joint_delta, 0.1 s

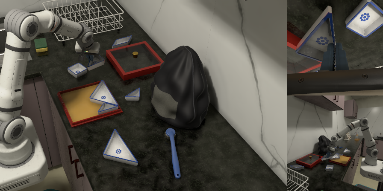R joints -32 20 107 20 32 -41, 529 339 110, 22 36 -91, -84 54 1, 3. Torso joints 434. Base. Camera 74 -1092 1166, 36 66 -66, 89 -45 3

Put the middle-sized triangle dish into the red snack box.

R497437579392452733497 B500500500
